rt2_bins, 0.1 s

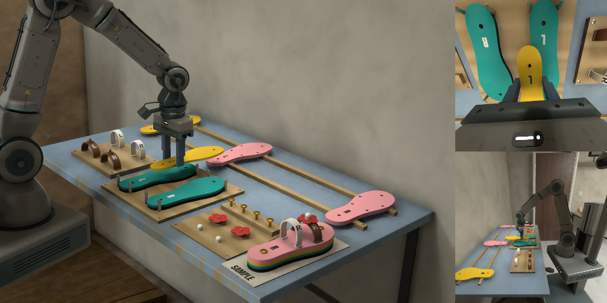R 411 -190 73, 0 0 -100, 17 99 0, 45. Base. Camera -775 -1236 719, 75 55 -37, 60 -80 3

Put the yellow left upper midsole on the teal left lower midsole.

0 116 136 127 128 128 128 157 128 128 128
